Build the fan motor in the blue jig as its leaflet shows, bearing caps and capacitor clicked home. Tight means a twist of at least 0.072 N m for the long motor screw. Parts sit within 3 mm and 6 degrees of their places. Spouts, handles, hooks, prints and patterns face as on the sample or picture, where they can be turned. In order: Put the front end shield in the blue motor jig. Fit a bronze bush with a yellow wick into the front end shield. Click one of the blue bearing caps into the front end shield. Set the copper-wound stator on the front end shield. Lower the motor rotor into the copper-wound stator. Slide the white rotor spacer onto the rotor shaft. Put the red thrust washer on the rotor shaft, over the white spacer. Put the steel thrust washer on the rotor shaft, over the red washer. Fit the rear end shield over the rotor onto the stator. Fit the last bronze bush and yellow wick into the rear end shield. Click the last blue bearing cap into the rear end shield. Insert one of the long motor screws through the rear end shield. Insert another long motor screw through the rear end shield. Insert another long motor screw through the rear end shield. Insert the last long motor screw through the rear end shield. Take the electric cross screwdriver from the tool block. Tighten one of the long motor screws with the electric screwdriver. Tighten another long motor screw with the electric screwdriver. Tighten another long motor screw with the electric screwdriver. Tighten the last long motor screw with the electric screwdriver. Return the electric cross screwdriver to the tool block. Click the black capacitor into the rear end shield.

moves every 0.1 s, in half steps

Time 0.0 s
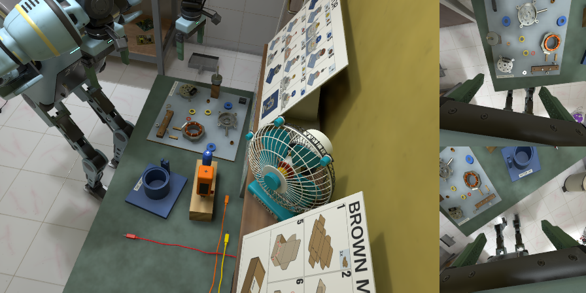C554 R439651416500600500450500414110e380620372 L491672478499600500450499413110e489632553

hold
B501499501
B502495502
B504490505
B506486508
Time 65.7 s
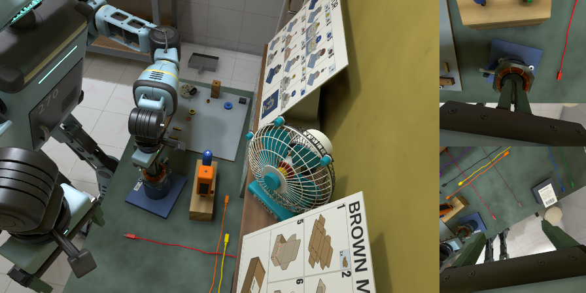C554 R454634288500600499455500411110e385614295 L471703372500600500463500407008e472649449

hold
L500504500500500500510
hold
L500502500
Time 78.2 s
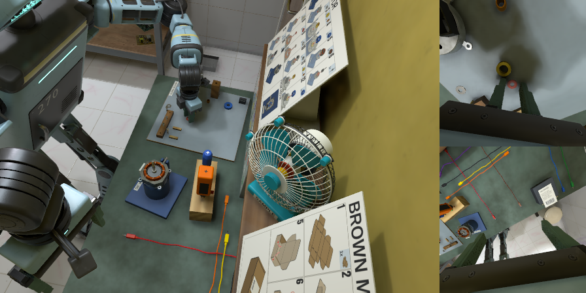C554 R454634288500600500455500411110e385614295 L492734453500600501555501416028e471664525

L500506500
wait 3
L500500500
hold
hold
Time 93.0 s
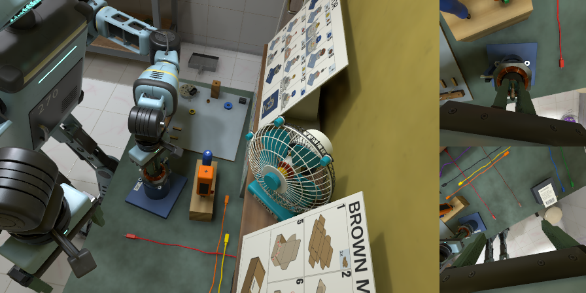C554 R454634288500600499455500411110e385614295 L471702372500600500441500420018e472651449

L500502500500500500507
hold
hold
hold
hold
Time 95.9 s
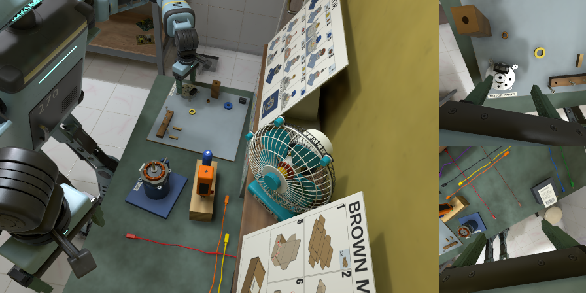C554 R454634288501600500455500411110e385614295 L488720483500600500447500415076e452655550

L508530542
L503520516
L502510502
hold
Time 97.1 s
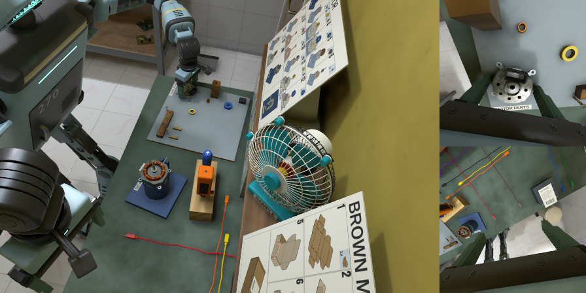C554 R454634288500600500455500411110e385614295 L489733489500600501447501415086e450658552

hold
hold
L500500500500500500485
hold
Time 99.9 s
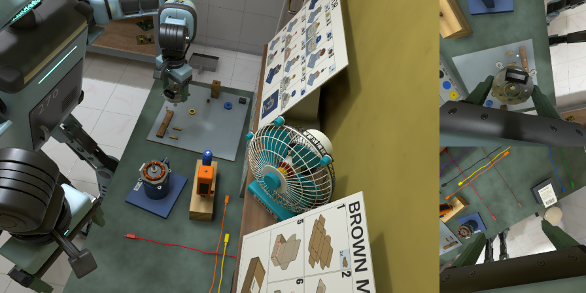C554 R454634288500600499455500411110e385614295 L481686434499600501425499566075e478644509

L481492385500560500500e519486387
L481492385498560500500e511490386
L481492385498558498500e503496390
L481492387498560498500e493492386
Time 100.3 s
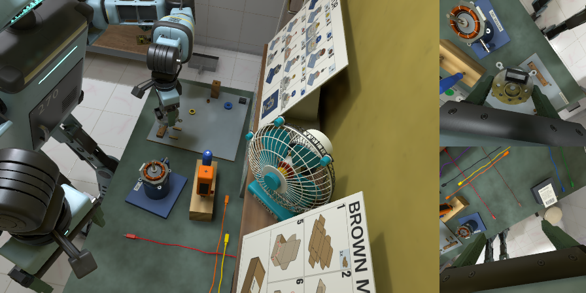C554 R454634288500600499455500411110e386614295 L477685409499600501462499592075e481642484

L481490387498560500500
L483494387500558500500
L483500391500558500500
L485504399498558500500
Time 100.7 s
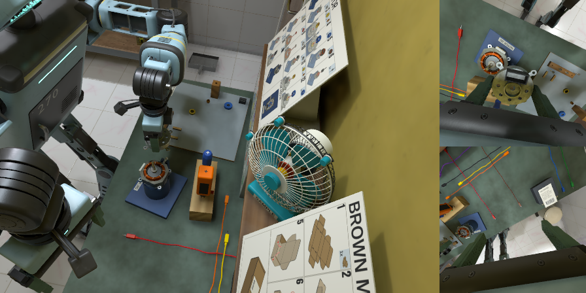C554 R454634288500600499455500411110e385614295 L473683384499600502506499600075e476641459

L488514423498550500500
L494520450498538498500
L499518476498522498500
L500514492498510500500
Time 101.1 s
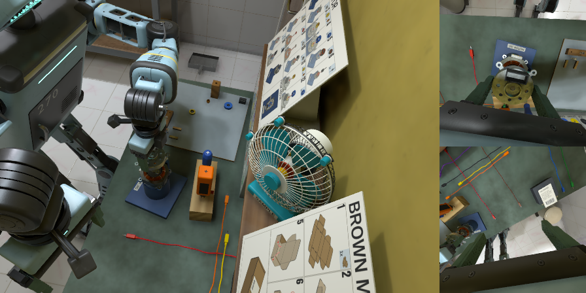C554 R454634288500600499455500411110e385614295 L471687372500600501535499594075e472643448

L502508500
L502504502500500500500
L500500500
hold
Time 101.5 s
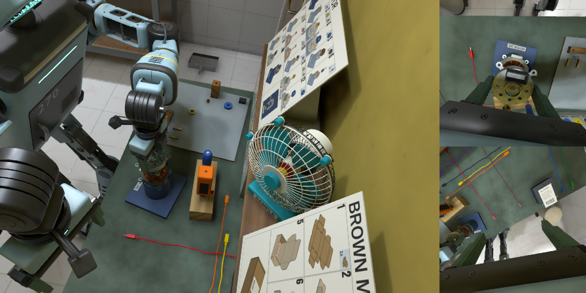C554 R454634288500600499455500411110e385614295 L471688372500600500537500593075e472643448

hold
hold
L498504502
L496508502500500502500
L498514502
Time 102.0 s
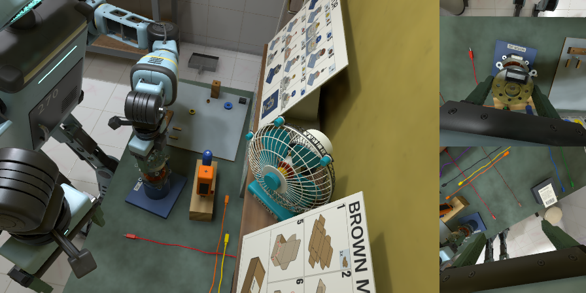C554 R454634288500600500455500411110e385614295 L471689372500600500537500593075e472644448

L500520500e502504502
L500522500
L500524500
L500532500
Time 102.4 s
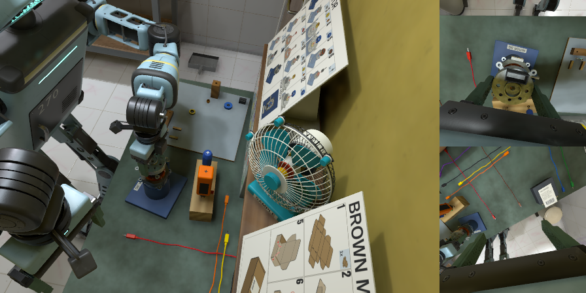C554 R454634288500600500455500411110e385614295 L471694372499600500537500593075e472646448

L500540500
L500536500
L500528500
L500520500
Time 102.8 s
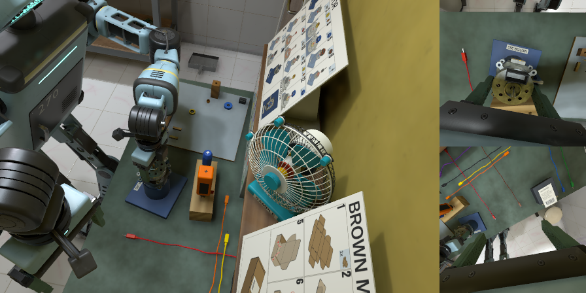C554 R454634288500600500455500411110e385614295 L471702372499600500537500593075e472650448

L500516500
L500510500
hold
L500502500
hold
L500500500
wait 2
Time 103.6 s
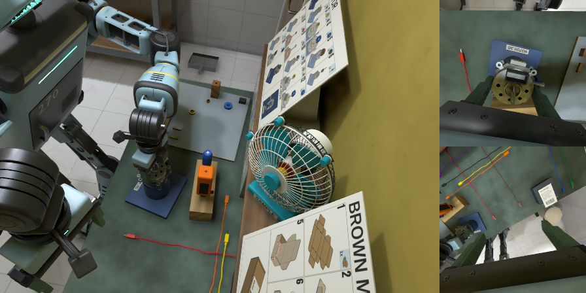C554 R454634288500600500455500411110e385614295 L471704372499600500537500593075e472651448

hold
L500500500500500500510
hold
L500502500
hold
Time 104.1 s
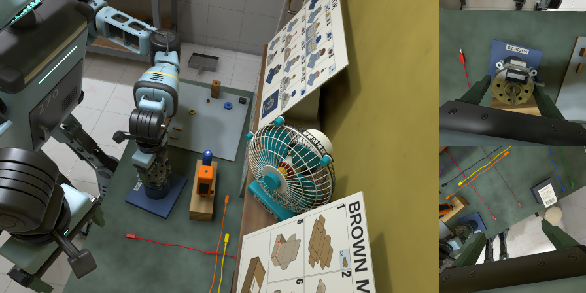C554 R454634288500600500455500411110e385614295 L471704372499600500537500593085e472652448

hold
hold
L500480500
L502456500500496500500
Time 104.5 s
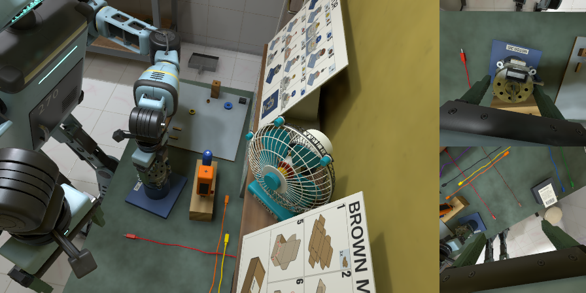C554 R454634288500600500455500411110e385614295 L471701372499600500536500593085e472651448

L504430506500478500500
L505418516500460500500
L516424539500448500500
L525446563502444500500e523468557
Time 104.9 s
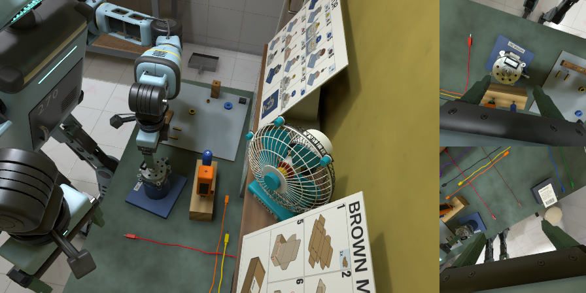C554 R454634288501600500455500411110e385614295 L473685378499600500506500600085e474643452

L534482584502444500500e530486580
L539514598500444500494e531508596
L539536604500448500500e527524603
L539544602500454500493e519528603
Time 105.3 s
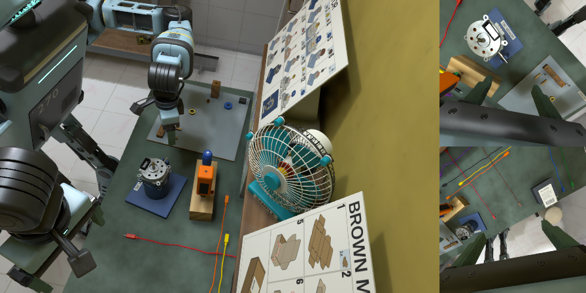C554 R454634288501600500455500411110e385614295 L481688399500600500466500594072e480644472

L539550600500456502500e513530601
L539550602500456502494
L539550602502458500500
L541546600502458500494
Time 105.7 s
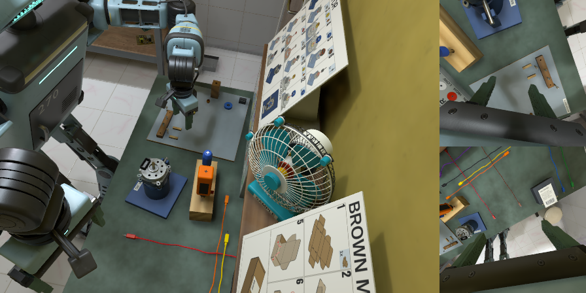C554 R454634288501600500455500411110e385614295 L490699421500600500438500578060e481650495

L539548600502456500500
L539550602500456500493e478518591
L539550602500456500500e474514589
L539548602500456500494e470516583
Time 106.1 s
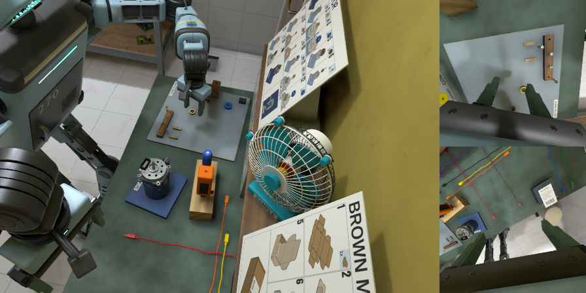C554 R454634288500600500455500411110e385614295 L498710444499600500415499553047e477655515

L539550600500456500500e466518574
L541548600500456500494
L539550600502456500500
L537550598502458500493
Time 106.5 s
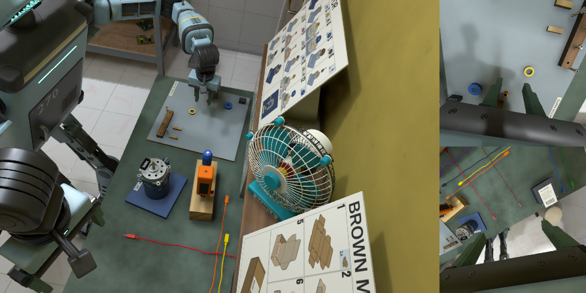C554 R454634288500600500455500411110e385614295 L506721466499600501402499522034e469659530

L532544582500462498500
L525540563500470498490
L514530537500482500500
L507518512500492500500
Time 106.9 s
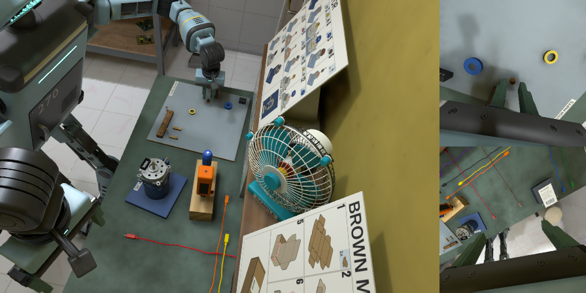C554 R454634288500600500455500411110e385614295 L511729478500600500400500503024e464661537

L502508502
hold
hold
L500508498
L498516498
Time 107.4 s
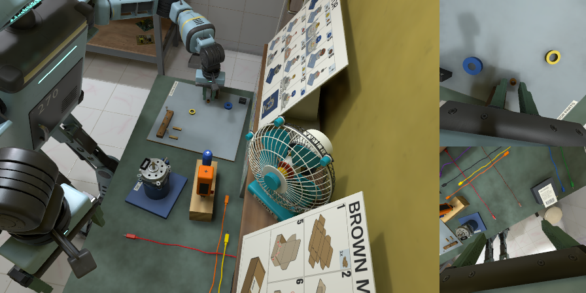C554 R454634288500600499455500411110e385614295 L511730478500600501400500503024e464662537

L498518500
L500510500
L500506500
hold
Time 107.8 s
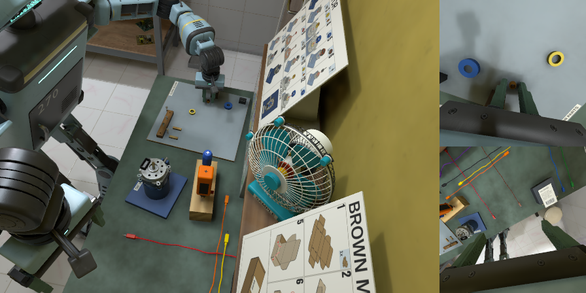C554 R454634288500600500455500411110e385614295 L511733478500600501400500503024e464663536

hold
L500498500500500500488
hold
hold
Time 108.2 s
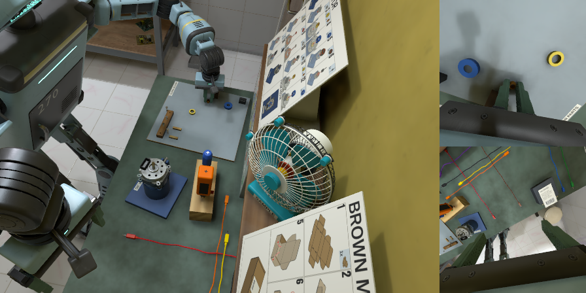C554 R454634288500600500455500411110e385614295 L511733478500600501400500503014e464663536

hold
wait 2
L490490490500494500500e504490498
L477478477500486500500
L454472454500478500500
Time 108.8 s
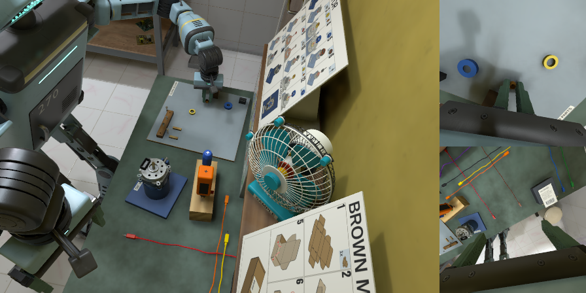C554 R454634288500600499455500411110e385614295 L508730475500600501400500498014e464661536

L437476437500470500500
L439486437500470500500
L450496450500474500500
L471506471500484500500
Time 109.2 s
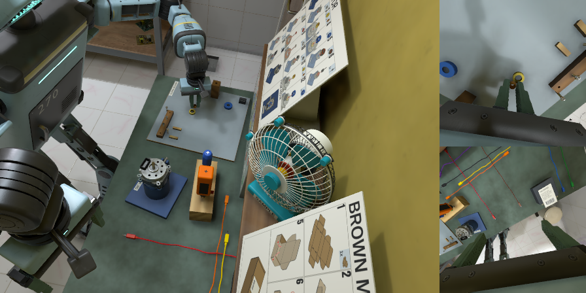C554 R454634288500600500455500411110e385614295 L496727463500600501403501477014e467662532

L489512487
L498508498500498502500
hold
hold
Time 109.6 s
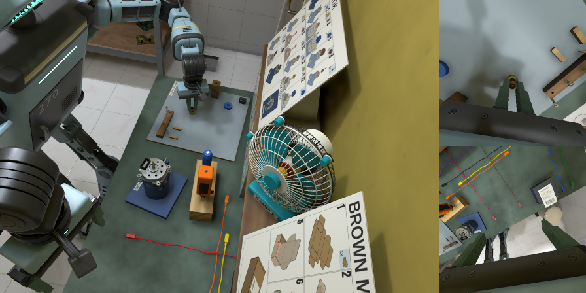C554 R454634288500600499455500411110e385614295 L495729461500600501403500474014e467663531

hold
L500512500
L500522500
L500524500
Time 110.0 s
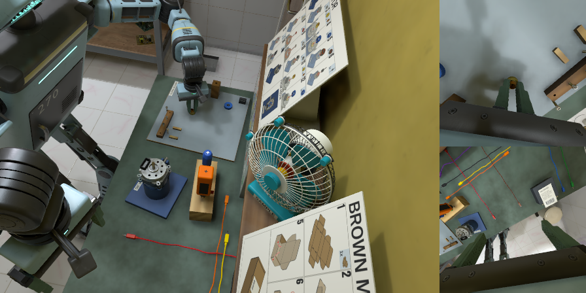C554 R454634288500600499455500411110e385614295 L495731461500600501403500474014e467665531

L502518500
L500512500
hold
hold
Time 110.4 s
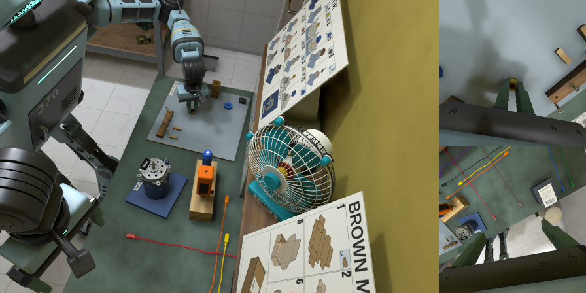C554 R454634288501600500455500411110e385614295 L495732461500600501403500474014e467665531

L496492490500496500500e504492496
L493474474500492498500e511488486
L487454443500484498500e524488463
L476448417500474500500e535490440
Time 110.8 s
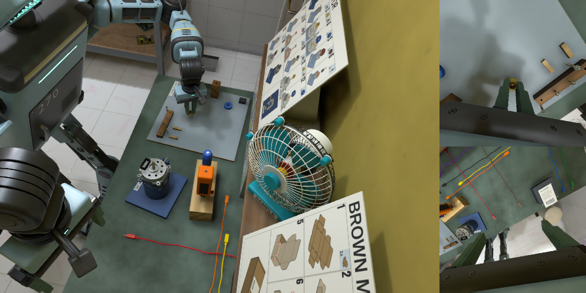C554 R454634288500600499455500411110e385614295 L493726452500600501406501465014e470663527

L473446403500470500500
L473446399500470500500
L471446396500470500500
L471446396498470500500
